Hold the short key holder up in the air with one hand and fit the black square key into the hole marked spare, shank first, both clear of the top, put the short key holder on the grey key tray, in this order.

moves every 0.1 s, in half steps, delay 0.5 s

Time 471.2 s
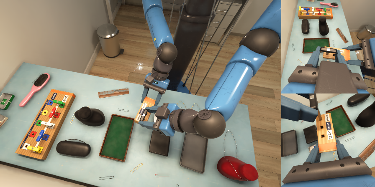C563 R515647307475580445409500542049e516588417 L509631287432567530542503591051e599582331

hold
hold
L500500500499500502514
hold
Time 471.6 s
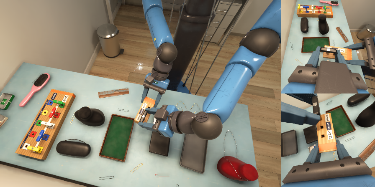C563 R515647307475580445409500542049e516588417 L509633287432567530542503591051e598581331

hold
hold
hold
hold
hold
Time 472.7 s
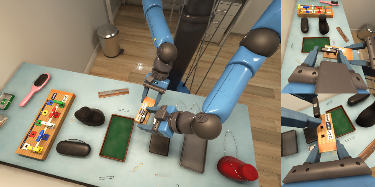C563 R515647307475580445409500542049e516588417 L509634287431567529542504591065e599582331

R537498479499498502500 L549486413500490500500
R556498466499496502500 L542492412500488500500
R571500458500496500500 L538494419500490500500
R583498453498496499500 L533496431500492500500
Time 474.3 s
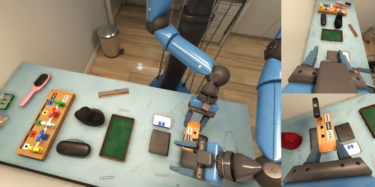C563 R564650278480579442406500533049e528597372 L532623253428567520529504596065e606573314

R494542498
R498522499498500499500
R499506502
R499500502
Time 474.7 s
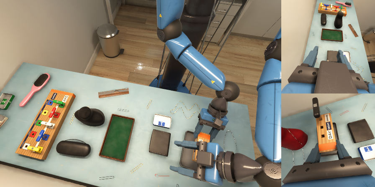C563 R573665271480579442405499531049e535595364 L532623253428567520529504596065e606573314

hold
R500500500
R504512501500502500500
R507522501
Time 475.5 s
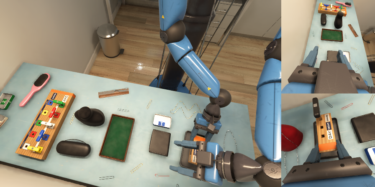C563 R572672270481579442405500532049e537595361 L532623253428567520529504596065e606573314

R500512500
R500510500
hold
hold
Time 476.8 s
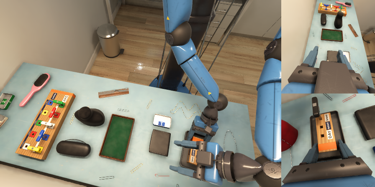C563 R573680270480579442406500533065e541593357 L532623253428567520529504596065e606573314

R509434526
R511420533
R511418536
R513422537
R511432533
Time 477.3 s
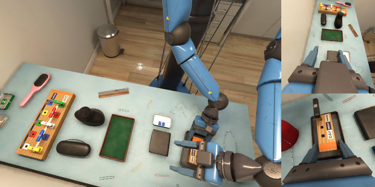C563 R574675272480579442406500533065e538594360 L532623253428566520529503596065e606573314

R509444526
R505468515
hold
hold
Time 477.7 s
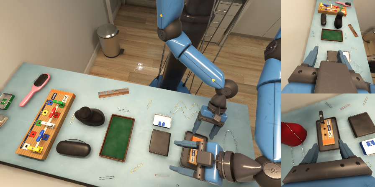C563 R576659279480579442405500533065e532596369 L532623253428567520529504596065e606573314

hold
hold
hold
hold
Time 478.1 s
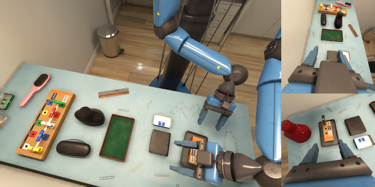C563 R578650283480579442405500533065e531597371 L532623253428566520529504596065e606573314

hold
hold
hold
hold
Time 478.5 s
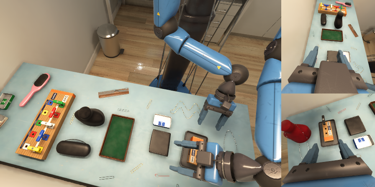C563 R578650283480579442406500533065e531597371 L532623253428567520529504596065e606573314

hold
hold
hold
hold
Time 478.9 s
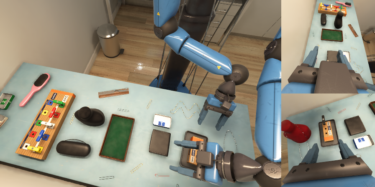C563 R578650283480579442406500533065e531597371 L532623253428567520529504596065e606573314

done
